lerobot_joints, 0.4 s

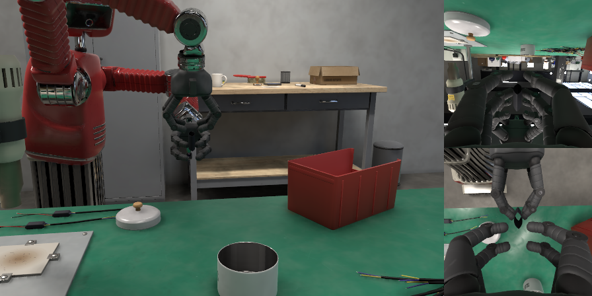R joints 8 138 -16 104 -31 67 173, 419 -468 198, 0 21 -98, 100 0 0, 27, tips 18 -22 130, 18 21 131, -18 21 131, -18 -21 131. L joints 99 -16 -105 76 -42 -3 45, 420 -432 138, 0 -98 -21, 100 0 0, 17, tips 18 16 147, 18 -17 147, -18 -14 148, -18 14 147. Torso joints 270. Camera 372 -1351 366, 13 96 -23, 99 -13 0
{"right_j1.pos": 7.8, "right_j2.pos": 137.8, "right_j3.pos": -15.5, "right_j4.pos": 103.9, "right_j5.pos": -30.5, "right_j6.pos": 67.5, "right_j7.pos": 172.7, "right_grip.pos": 21, "right_thumb_x.pos": 18.4, "right_thumb_y.pos": -21.5, "right_thumb_z.pos": 130.4, "right_index_x.pos": 18.4, "right_index_y.pos": 21.1, "right_index_z.pos": 130.5, "right_middle_x.pos": -18.4, "right_middle_y.pos": 21.2, "right_middle_z.pos": 130.9, "right_ring_x.pos": -18.4, "right_ring_y.pos": -21.1, "right_ring_z.pos": 130.7, "left_j1.pos": 99.3, "left_j2.pos": -15.9, "left_j3.pos": -104.9, "left_j4.pos": 76.4, "left_j5.pos": -42.3, "left_j6.pos": -3.3, "left_j7.pos": 44.6, "left_grip.pos": 13, "left_thumb_x.pos": 18.4, "left_thumb_y.pos": 16.3, "left_thumb_z.pos": 146.6, "left_index_x.pos": 18.4, "left_index_y.pos": -16.5, "left_index_z.pos": 146.6, "left_middle_x.pos": -18.4, "left_middle_y.pos": -14.4, "left_middle_z.pos": 147.5, "left_ring_x.pos": -18.4, "left_ring_y.pos": 13.9, "left_ring_z.pos": 147.3, "t1.pos": 270.5}

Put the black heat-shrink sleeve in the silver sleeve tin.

{"right_j1.pos": 5.3, "right_j2.pos": 138.0, "right_j3.pos": -16.5, "right_j4.pos": 106.3, "right_j5.pos": -30.4, "right_j6.pos": 62.3, "right_j7.pos": 172.3, "right_grip.pos": 22, "right_thumb_x.pos": 18.4, "right_thumb_y.pos": -22.1, "right_thumb_z.pos": 130.4, "right_index_x.pos": 18.4, "right_index_y.pos": 22.0, "right_index_z.pos": 130.4, "right_middle_x.pos": -18.4, "right_middle_y.pos": 22.2, "right_middle_z.pos": 130.9, "right_ring_x.pos": -18.4, "right_ring_y.pos": -22.1, "right_ring_z.pos": 130.6, "left_j1.pos": 99.5, "left_j2.pos": -15.9, "left_j3.pos": -104.9, "left_j4.pos": 76.4, "left_j5.pos": -42.2, "left_j6.pos": -3.3, "left_j7.pos": 44.7, "left_grip.pos": 13, "left_thumb_x.pos": 18.4, "left_thumb_y.pos": 16.0, "left_thumb_z.pos": 146.7, "left_index_x.pos": 18.4, "left_index_y.pos": -16.8, "left_index_z.pos": 146.7, "left_middle_x.pos": -18.4, "left_middle_y.pos": -8.6, "left_middle_z.pos": 145.6, "left_ring_x.pos": -18.4, "left_ring_y.pos": 8.5, "left_ring_z.pos": 145.5, "t1.pos": 269.8}
